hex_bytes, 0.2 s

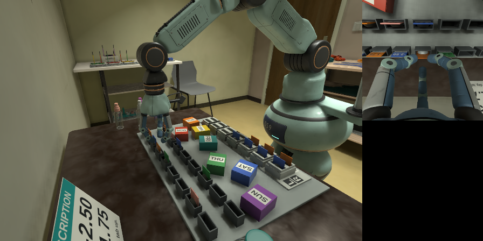R -82 289 531, 0 100 0, -8 0 -100, 24, tips 0 -20 147, 17 10 147, -17 10 146. Base. Camera 376, -1 40 92, 100 3 0

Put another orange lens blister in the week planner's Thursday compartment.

7FC80D863800800800E278008538027BE7DA80182D7E27FE800800800
